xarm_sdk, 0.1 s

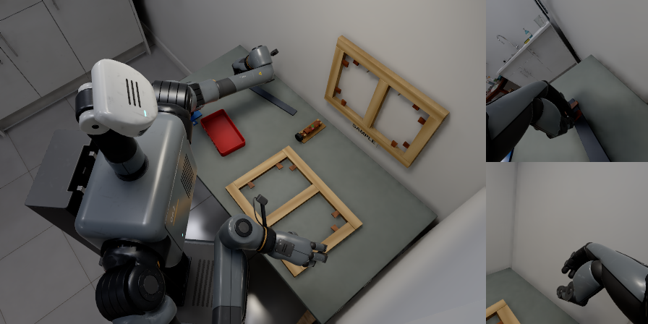R 445 -38 293, 52 25 -82, 80 -47 37, 25, tips 17 26 123, 25 67 124, 6 68 124, -13 40 67. L 183 754 46, 0 -2 -100, 79 -62 1, 2, tips 17 -39 122, 24 -56 123, 6 -59 124, -14 -43 56. Base. Camera 333 -320 1226, -9 48 -87, 99 10 -5
right.set_servo_cartesian([445.1, -37.5, 292.5, 155.7, -26.2, 71.1])
right.set_gripper_position(223)
right.move_thumb(17.0, 25.8, 123.3)
right.move_index(25.4, 67.4, 124.3)
right.move_middle(5.6, 67.5, 124.2)
right.move_ring(-13.1, 40.3, 66.9)
left.set_servo_cartesian([182.9, 753.7, 46.2, 179.5, 0.9, 52.0])
left.set_gripper_position(15)
left.move_thumb(17.4, -39.1, 122.1)
left.move_index(24.3, -56.0, 123.1)
left.move_middle(5.6, -58.8, 124.1)
left.move_ring(-13.5, -42.6, 56.5)
base.move(0.0, 0.0, 0.0)

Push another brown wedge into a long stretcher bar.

right.set_servo_cartesian([444.9, -37.9, 292.6, 155.7, -26.2, 71.1])
right.move_thumb(16.5, 25.5, 123.2)
right.move_index(25.2, 67.6, 124.4)
right.move_middle(5.6, 67.6, 124.2)
right.move_ring(-13.1, 40.3, 67.0)
left.set_servo_cartesian([189.0, 734.1, 62.3, 179.3, 1.0, 47.1])
left.set_gripper_position(1)
left.move_thumb(17.8, -43.7, 120.4)
left.move_index(24.5, -55.5, 123.0)
left.move_middle(5.6, -55.9, 122.7)
left.move_ring(-13.4, -42.4, 56.7)
base.move(-0.2, 0.0, 0.0)
